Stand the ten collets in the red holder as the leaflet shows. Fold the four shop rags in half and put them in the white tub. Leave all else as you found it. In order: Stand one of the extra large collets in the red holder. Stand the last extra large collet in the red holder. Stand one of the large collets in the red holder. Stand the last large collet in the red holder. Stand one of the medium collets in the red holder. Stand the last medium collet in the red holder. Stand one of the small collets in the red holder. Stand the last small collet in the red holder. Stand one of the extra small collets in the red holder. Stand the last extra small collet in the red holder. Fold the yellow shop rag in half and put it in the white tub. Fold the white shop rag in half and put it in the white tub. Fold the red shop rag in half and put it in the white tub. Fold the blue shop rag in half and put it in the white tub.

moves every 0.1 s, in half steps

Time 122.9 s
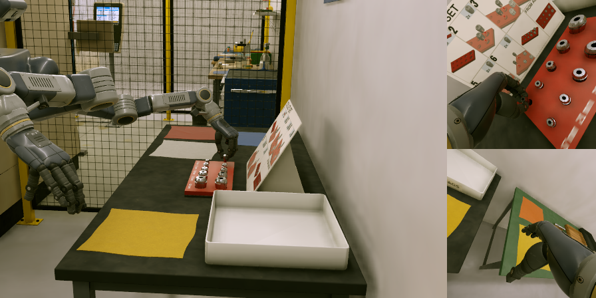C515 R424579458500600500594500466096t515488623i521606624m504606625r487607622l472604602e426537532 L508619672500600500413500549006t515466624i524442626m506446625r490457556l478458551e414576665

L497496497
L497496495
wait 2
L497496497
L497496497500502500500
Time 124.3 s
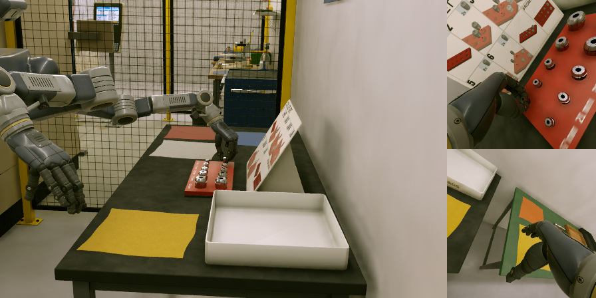C515 R424579458500600500594500466096t515488623i521606624m504606625r487607622l472604602e426537532 L508622672500600500413500550006t515466624i524442626m506446625r490457556l478458551e414575665

L497506497
L499502498
L499500498
hold
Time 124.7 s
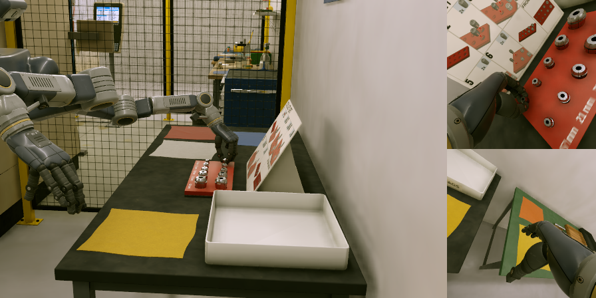C515 R424579458500600500594500466096t515488623i521606624m504606625r487607622l472604602e426537532 L508623672500600500413500550006t515466624i524442626m506446625r490457556l478458551e414576664

hold
Lt501493498i498507497m500502499
Lt500498499i499502499m500501500
Lt500501500i500499500m500499500
Lt500502500i500498500m500497500
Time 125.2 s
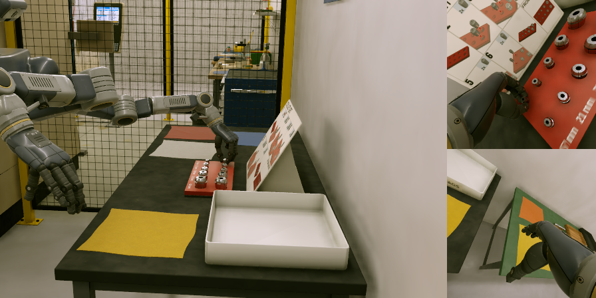C515 R424579458500600500594500466096t515488623i521606624m504606625r487607622l472604602e426537532 L508623672500600500413500550009t515467624i524441626m506446625r490457556l478458551e414576664

Lt500503500i500497500m500496500
Lt500504500i500496500m500495500
Lt500510500i500489500m500487500r500502503l501501504
Lt500507500i500491500r501503504l500501503
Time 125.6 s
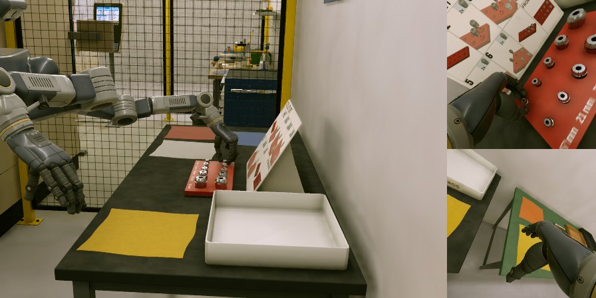C515 R424579458500600500594500466096t515488623i521606624m504606625r487607622l472604602e426537532 L508623672500600500413500550020t515472624i524436626m506439625r490458557l478459551e414576664

Lt500504500i500495499r500501505l501502506
Lr500501503l500500503
Ll500500503
Lm501500500r500500502l500500502
Lr500500502
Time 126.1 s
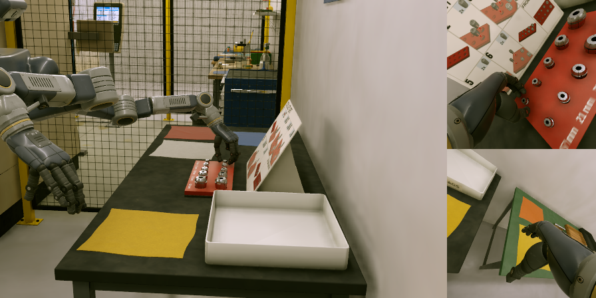C515 R424579458500600500594500466096t515488623i521606624m504606625r487607622l472604602e426537532 L508623672500600500413500550030t515476624i524431625m506431625r490460563l478460558e414576664

Lr500500502
Lr500500502l501500501
Lr500500502
Rr500499500 Lr500500502
Ri501500500m501500500r500480501l501492504 Ll500501501
Ri502500500m502500500r501448487l503463506
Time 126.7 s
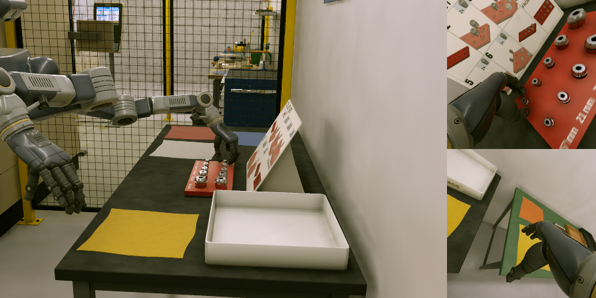C515 R424579458500600500594500466096t515488623i521606624m504606625r487602622l472603603e426537532 L508623672500600500413500550030t515476624i524431625m507431625r490460566l479460559e414576664

Rr502437457l507439486
Ri502500500r502458447l506446460
Rr502486460l505473455
Rr501499487l501496473
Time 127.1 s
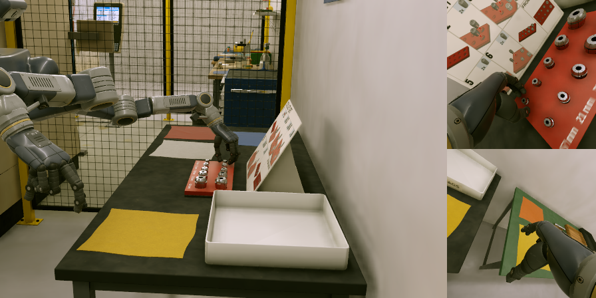C515 R424579458500600500594500466096t515488623i524605624m506606625r490540569l479538567e426537532 L508623672500600500413500550030t515476624i524431625m507431625r490460566l478461560e414576664

Rr500500498l500500491
R498500499t500504501i500493501m500496500r500500497l500500495 L496494499t500504500i500495500m500495500
R502504507t500512501i500485501m500488500 L496478499500498500500t500509500i500490500m500490500
R506510516500498500500t500511501i500486501m500488500 L497460497500496500500
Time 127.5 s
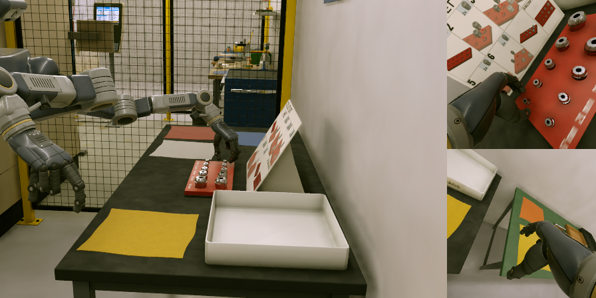C515 R425580460500600500594500466086t515496624i524594626m506599625r490540566l479539560e425538533 L508620672500600500413500549043t515481624i524424625m507424625r490460566l478461560e413576665

R510514525500496500500t500513500i500489500m500488500 L491438487501494498500i500495500
R514518533500496500500t500512500i500489500m500488500 L484428477500494500500
R517520538500496500500t500513500i500489500m500488500 L469448454500494500500
R518522538501496498500t500506500i500496500m501489500 L458476433500492500500e456528525
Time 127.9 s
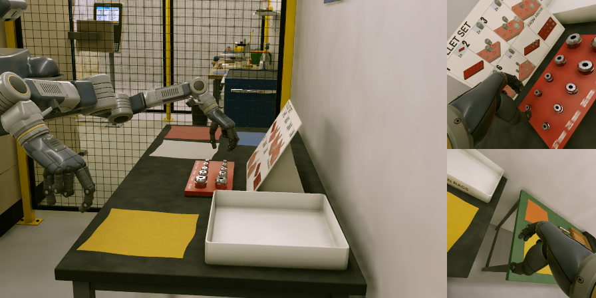C515 R428584467500600499595500469057t515510624i524581626m506584625r490540566l479539560e423542542 L503608665501600500411500545049t515485624i524421625m507421625r490460566l478461560e408575669

R517522538501496498500t500504500i500497500m501495500 L453492423500492500500e455534521
R517520536500496500500t500503500m500497500 L452496420498494499500e461532512
R517520536500496500500t500502500m500498500 L452498420498494499500e467530507
R517520538501496498500t500513499i499493499m500492499r500500498l500501498 L452496420500492500500e474524505
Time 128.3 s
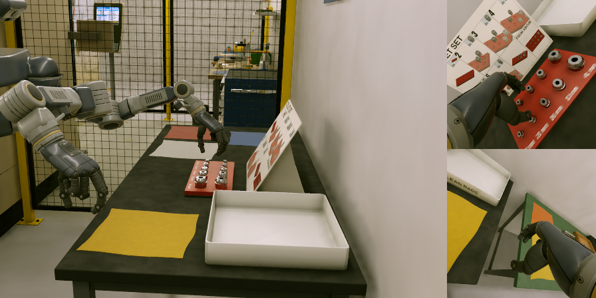C515 R433589476501600499596499472051t515513624i524579626m506579625r490540566l479539560e417548552 L493608648501600500408501539049t515485624i524421625m507421625r490460566l478461560e399583673

R517520538501496498500t500503500i500497500m500498500r499500500l500501500 L451496422500492500500e479522502
R517520538502496501500t500499500i500501500m500501500r500500501 L451498422500494500500e486518498
R517520536500496500500t500495500r500500501 L453498423498494499500e490516497
R519520536501494498500 L453498421498494499500
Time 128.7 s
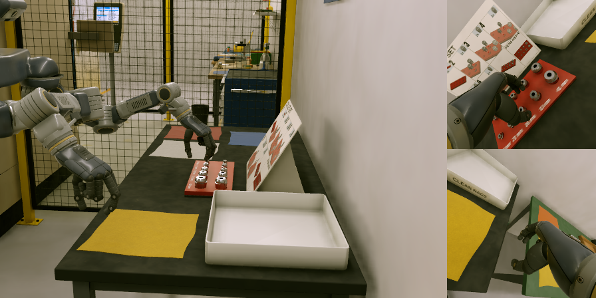C515 R437593485501600499597499476048t515515624i524578625m506578625r490540566l478540560e410553561 L483607631502600500406502534049t515485624i524421625m507421625r490460566l478461560e394587673

R518520538t500499500m500501500e464518534 L451496422499492502500
R517520538501496498500e462514533 L452496420499492502500
R515522537500496500500e460518531 L453498421500494500500
R517520538500496500500e461520529 L453498421500494500500
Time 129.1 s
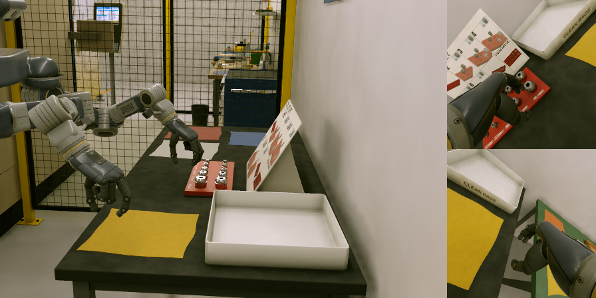C515 R441598493501600500598499479049t515515624i524579625m507579625r490540566l478540560e402557568 L473607614502600500404502529049t515485624i524421625m507421625r490460566l478461560e395590672

R519518536501496498500 L453496423500492500500
R517520536501494498500 L453500421500492500500
R517520538 L458502418500494500500
R518522538500496500500 L465504416500494500500
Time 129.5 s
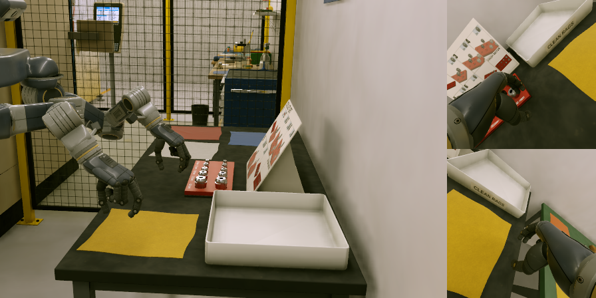C515 R446603502502600500598498482049t515515624i524579625m507579625r490540566l478540560e393561573 L464608597502600500403502523049t515485624i524421625m507421625r490460566l478461560e402591666

R517524536501496498500 L472506415500492500500e555496457
R514526533501496498500 L476510413500492500500e559492450
R511532526501496498500 L479510411500492500500
R509540519500496500500e481516507 L478510413500494500500
